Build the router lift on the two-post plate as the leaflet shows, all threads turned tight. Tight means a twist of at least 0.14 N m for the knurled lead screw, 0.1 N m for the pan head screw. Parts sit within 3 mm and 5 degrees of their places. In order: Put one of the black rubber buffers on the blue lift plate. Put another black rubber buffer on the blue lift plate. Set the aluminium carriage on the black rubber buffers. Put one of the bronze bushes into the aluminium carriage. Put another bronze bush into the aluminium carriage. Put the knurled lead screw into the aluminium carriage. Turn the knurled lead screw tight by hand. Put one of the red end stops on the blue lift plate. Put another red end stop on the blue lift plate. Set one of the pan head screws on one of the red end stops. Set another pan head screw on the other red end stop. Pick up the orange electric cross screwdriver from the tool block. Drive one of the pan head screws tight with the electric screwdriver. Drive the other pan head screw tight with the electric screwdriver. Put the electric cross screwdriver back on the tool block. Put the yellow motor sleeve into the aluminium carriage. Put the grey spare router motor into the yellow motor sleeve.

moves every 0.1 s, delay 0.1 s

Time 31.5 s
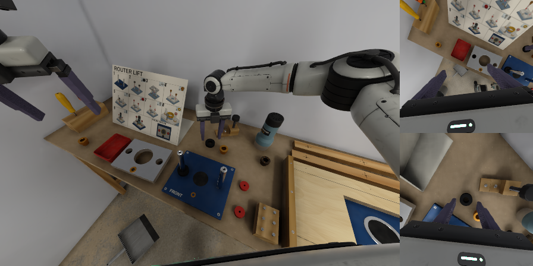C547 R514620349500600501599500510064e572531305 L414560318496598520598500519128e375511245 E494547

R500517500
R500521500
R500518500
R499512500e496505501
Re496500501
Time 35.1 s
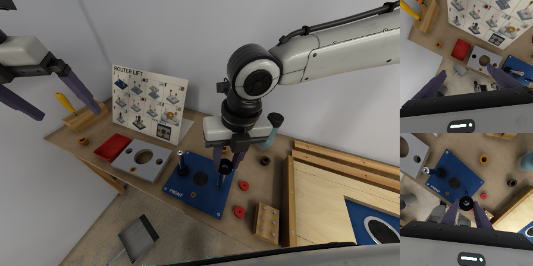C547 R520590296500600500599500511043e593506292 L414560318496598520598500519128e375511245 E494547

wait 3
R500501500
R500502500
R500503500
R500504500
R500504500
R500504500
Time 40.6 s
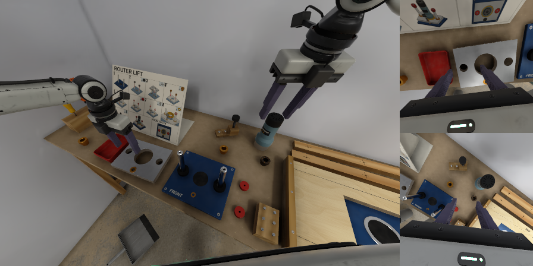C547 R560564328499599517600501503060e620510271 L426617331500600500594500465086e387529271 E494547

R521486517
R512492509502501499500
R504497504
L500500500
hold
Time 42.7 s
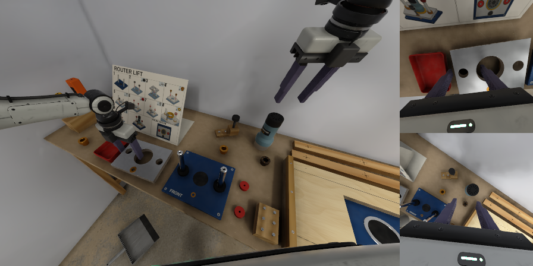C547 R568559334500598521600500501060e621511270 L426627331499600500594501465086e388533272 E494547

hold
L500500500500500500460
L501500500500500500490
L501500500500500500490
L501496500500500500490
L501489500
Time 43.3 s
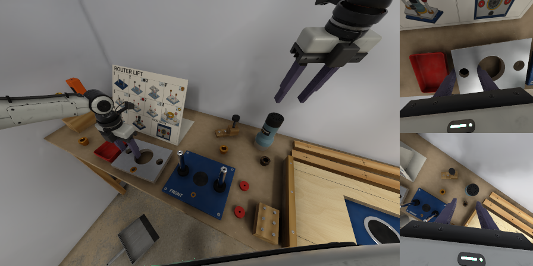C547 R568559334500598521600500501060e621511270 L426626331499600500594501466061e388533272 E494547

L502476499e498486496
L506459499
L512445497
R501500499 L517445494499500497500
L521449493
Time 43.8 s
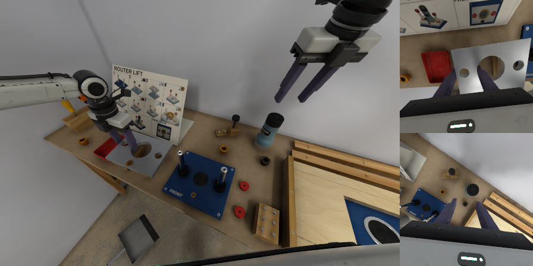C547 R568559334500598521600500501060e621511270 L430607330497600501594503465061e388524270 E494547

L523452492e506479499
L528457490499501497500e508480501
L536467487e511484504
L543479485499501498500e515487508
L546488484499502498500e518491511
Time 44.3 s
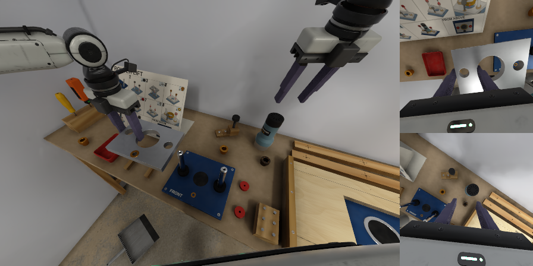C547 R568559334500598521600500501060e622511270 L444589325498600501593503464061e392515271 E494547

L548492483e520493513
L548493482498502497500e522493513
L548493482e525493513
L549493483499502497500e527494513
L547496484499502497500e527496512
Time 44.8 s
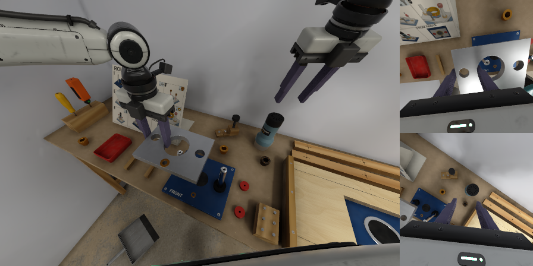C547 R568559334500598521600500501060e621511270 L470587316497600501592503462061e405510278 E494547

L544501484e527499512
L532507488498501497500e520502509
L517510494
L504509498
hold
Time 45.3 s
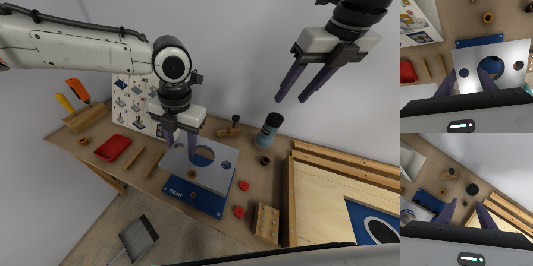C547 R568559334500598521600500501060e621511269 L487592310497600501592503460061e419510284 E494547

L500498499
hold
L501496499498500496500
hold
hold
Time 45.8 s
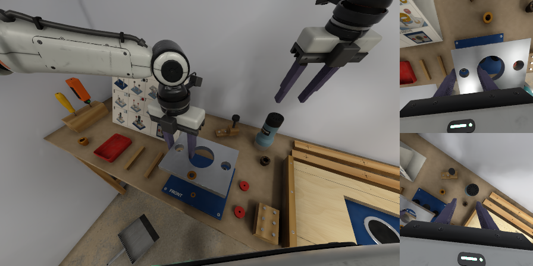C547 R568559334500598521600500501060e621511269 L487592310499600501592502460061e419510285 E494547

hold
L501496499499500497500
hold
L501496499498500497500
hold
hold
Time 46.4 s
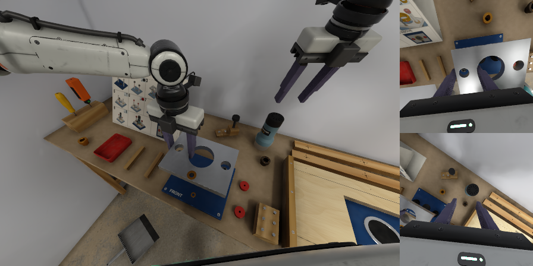C547 R568559334500598521600500501060e621511270 L487592310499600500592501460061e418511284 E494547

hold
hold
L501496498
hold
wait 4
L500498499
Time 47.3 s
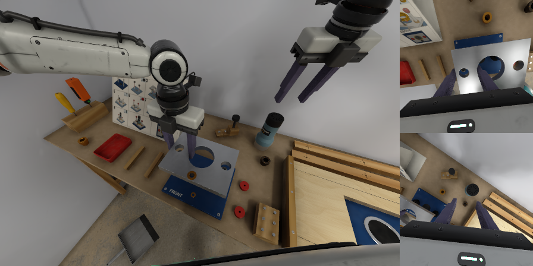C547 R568559334500598521600500501060e621511269 L487592310499600500592501460061e418511284 E494547

L500500499
L501501499
L501501499
L501501499
L501501499
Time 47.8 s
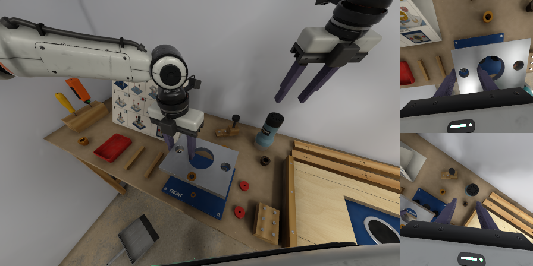C547 R568559334500598521600500501060e621511270 L486594310499600500592501460061e418512285 E494547

L501500499499501497500
hold
hold
hold
L501500499
L501506499
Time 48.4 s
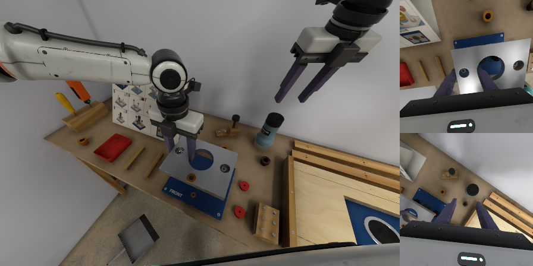C547 R568559334500598521600500501060e621511270 L486595310500600501591501459061e417512285 E494547

L501516499
L501523499e504511505
L501529499
L501530499
L501530498
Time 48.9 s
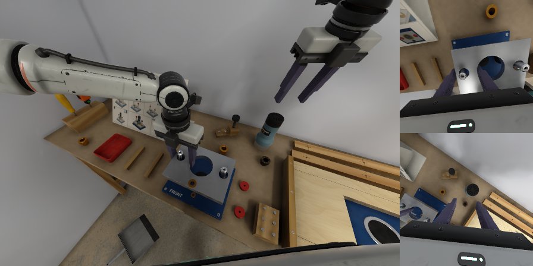C547 R568559334500598521600500501060e621511270 L486607310499600501591501459061e419517287 E494547

L501526499
L501518499
L501509499
L501502499
hold
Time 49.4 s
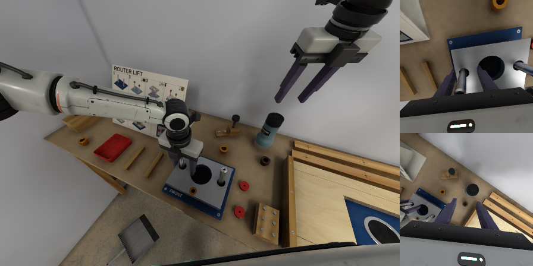C547 R568559334500598521600500501060e621511269 L486621310499600501591501459061e420525290 E494547

hold
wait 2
L500496499
L500497500
L500499500
L500501499
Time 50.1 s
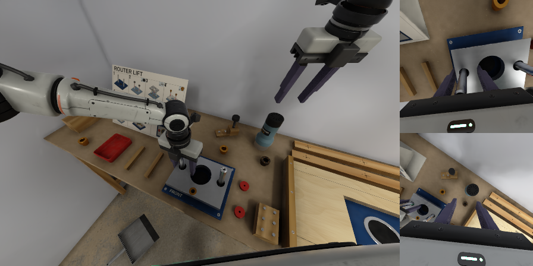C547 R568559334500598521600500501060e621511270 L486622310500600501591501459061e420526290 E494547

L501502499
L501502499
hold
hold
L500496500499500498500
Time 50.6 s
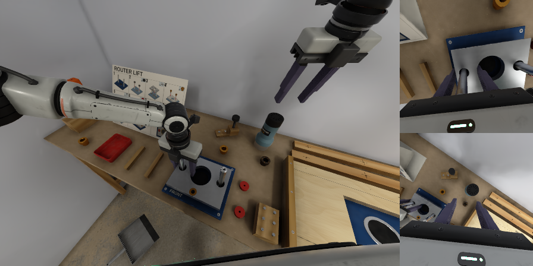C547 R568559334500598521600500501060e621511270 L486624310501600500591499459061e420527290 E494547

hold
hold
hold
R500499500500500500496 L501500499500500500519
hold
hold
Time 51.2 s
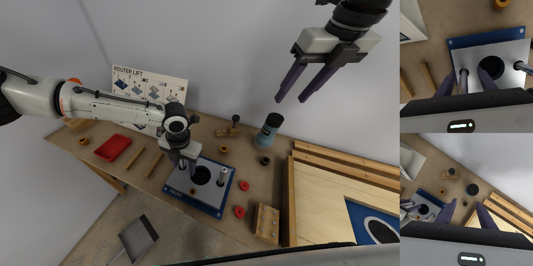C547 R568559334500598521600500501060e621511270 L486624311500600500591500459061e420527290 E494547

L501500499
hold
hold
R499501500 L499500500
R496505500 L499495499500500501500
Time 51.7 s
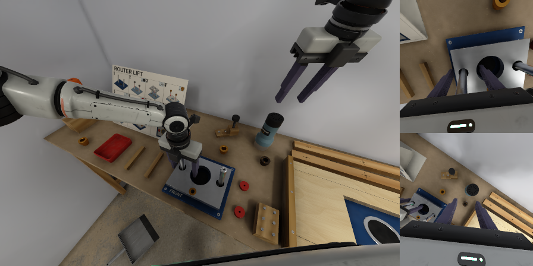C547 R568559334500598521600500501056e621511270 L486624310501600500591499459080e420527290 E494547

R492512500499499500500 L500488499
R484522501497498500500 L499474499501499501500
R476532502496498500500 L496460500
R471538502496498500500 L493453501500498500500e489474490
R470540502496498500500 L489451501500497500500e486473487
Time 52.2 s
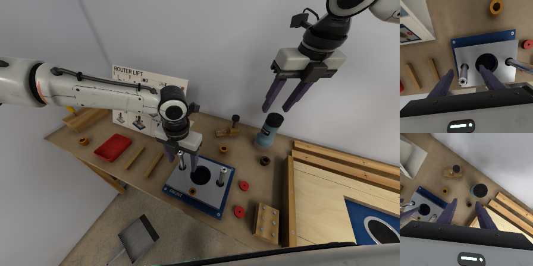C547 R558573335500599515600499504056e616513277 L485607310500600501592501461080e417518287 E494547

R470540502496498501500 L485452501501497500500e483476485
R470539502495498501500 L479455502501495499500e479480483
R470539502495498500500 L469464504502492499500e472484479
R470540502496498500500 L459473505503490499500
R470540503496498500500e473512522 L454478505503489500500
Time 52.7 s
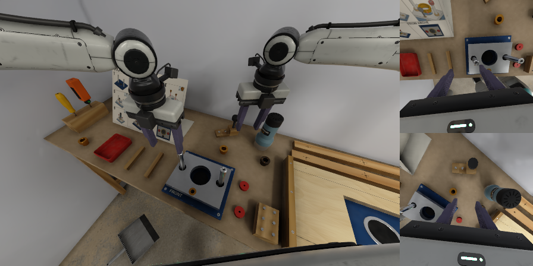C547 R543593336500600507600500507056e607516288 L473587312501600504596501471080e407509279 E494547

R471539503496498500500e472513521 L454479505503489500500
R474539502497498500500e473516519 L454479505503489500500
R478539501498498500500e477518515 L453479505504489500500
R486531501499499501500 L453479505504489500500
R494520501499500501500 L453479505504489501500
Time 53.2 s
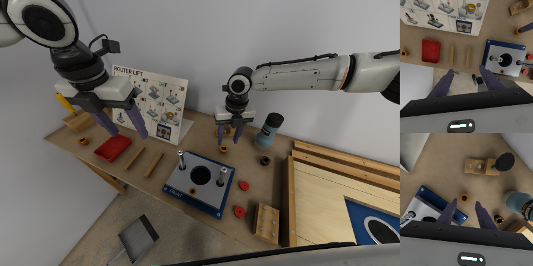C547 R529616337500600500599500511056e591526299 L445574315501599512600500493080e385508260 E494547

R499509501 L454479505504488501500
R500503500 L454479505503488501500e484500475
L454479505503489501500
L457480505503490501500
L467486504503492501500
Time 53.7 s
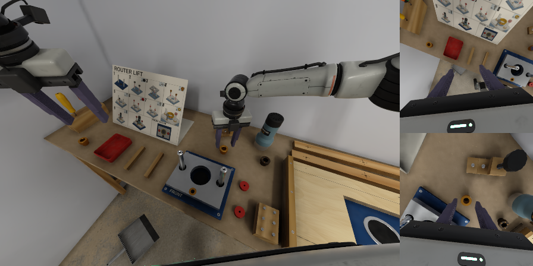C547 R529618337500600500599500511056e590528300 L422563317497598518599501513080e378510249 E494547

L479491502502495501500
L490495501
hold
hold
hold
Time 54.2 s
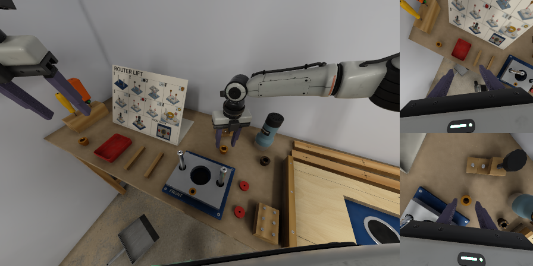C547 R529618337500600500599501511056e590528300 L414560318495598520598501519080e375511245 E494547

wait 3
L500501501
L500501502
hold
L500500500
hold
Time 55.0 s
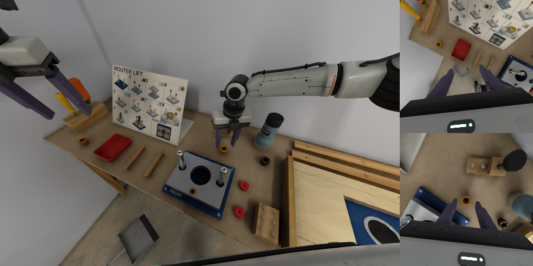C547 R529618337500600500599501511056e590528300 L414560318495598520598501519080e375511245 E494547

hold
R500503500
R500507500
R499513501501500499500
R499516501
R500514500
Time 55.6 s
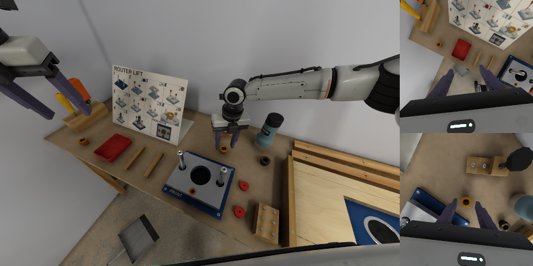C547 R528623337500600500599500511056e589530301 L414560318495598520598501519080e375511245 E494547

R501510500
R500505500
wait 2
R500500500500500500460
R500500500500500500460
R500500500500500500460
